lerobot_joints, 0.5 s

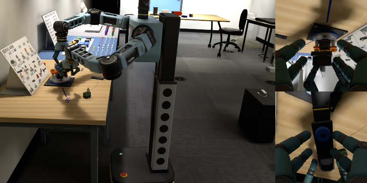R joints 98 19 -102 78 -77 80 41, 521 -43 167, -2 8 -100, -96 -28 0, 35, tips 19 -25 131, 19 26 131, -19 25 131, -19 -25 131. L joints 59 47 -69 109 -95 52 68, 484 30 147, 19 -68 -71, 96 27 0, 54, tips 19 35 131, 19 -35 131, -19 -35 131, -19 32 132. Torso joints 700. Base. Camera 315 1659 674, -14 -92 -37, -99 13 6
{"right_j1.pos": 98.2, "right_j2.pos": 19.2, "right_j3.pos": -101.7, "right_j4.pos": 78.0, "right_j5.pos": -77.1, "right_j6.pos": 79.7, "right_j7.pos": 40.9, "right_grip.pos": 32, "right_thumb_x.pos": 19.2, "right_thumb_y.pos": -25.1, "right_thumb_z.pos": 131.0, "right_index_x.pos": 18.6, "right_index_y.pos": 26.5, "right_index_z.pos": 130.9, "right_middle_x.pos": -18.6, "right_middle_y.pos": 25.0, "right_middle_z.pos": 131.4, "right_ring_x.pos": -18.6, "right_ring_y.pos": -25.2, "right_ring_z.pos": 130.8, "left_j1.pos": 59.0, "left_j2.pos": 47.4, "left_j3.pos": -68.7, "left_j4.pos": 109.0, "left_j5.pos": -94.7, "left_j6.pos": 51.6, "left_j7.pos": 67.6, "left_grip.pos": 49, "left_thumb_x.pos": 18.6, "left_thumb_y.pos": 35.3, "left_thumb_z.pos": 131.3, "left_index_x.pos": 18.6, "left_index_y.pos": -35.3, "left_index_z.pos": 131.4, "left_middle_x.pos": -18.6, "left_middle_y.pos": -35.2, "left_middle_z.pos": 131.4, "left_ring_x.pos": -18.6, "left_ring_y.pos": 31.9, "left_ring_z.pos": 131.6, "t1.pos": 700.2, "forward.pos": 0.0, "left.pos": 0.0, "turn_left.pos": 0.0}

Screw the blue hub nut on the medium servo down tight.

{"right_j1.pos": 97.6, "right_j2.pos": 19.2, "right_j3.pos": -100.9, "right_j4.pos": 77.8, "right_j5.pos": -77.2, "right_j6.pos": 80.9, "right_j7.pos": 29.2, "right_grip.pos": 32, "right_thumb_x.pos": 18.1, "right_thumb_y.pos": -26.0, "right_thumb_z.pos": 131.0, "right_index_x.pos": 18.6, "right_index_y.pos": 26.3, "right_index_z.pos": 130.9, "right_middle_x.pos": -18.6, "right_middle_y.pos": 24.8, "right_middle_z.pos": 131.2, "right_ring_x.pos": -18.6, "right_ring_y.pos": -24.5, "right_ring_z.pos": 130.6, "left_j1.pos": 59.0, "left_j2.pos": 47.4, "left_j3.pos": -68.7, "left_j4.pos": 109.0, "left_j5.pos": -94.7, "left_j6.pos": 51.6, "left_j7.pos": 67.6, "left_grip.pos": 49, "left_thumb_x.pos": 18.6, "left_thumb_y.pos": 34.6, "left_thumb_z.pos": 131.5, "left_index_x.pos": 18.6, "left_index_y.pos": -35.3, "left_index_z.pos": 131.5, "left_middle_x.pos": -18.6, "left_middle_y.pos": -35.3, "left_middle_z.pos": 131.5, "left_ring_x.pos": -18.6, "left_ring_y.pos": 34.7, "left_ring_z.pos": 131.5, "t1.pos": 700.2, "forward.pos": 0.1, "left.pos": -0.2, "turn_left.pos": 0.0}
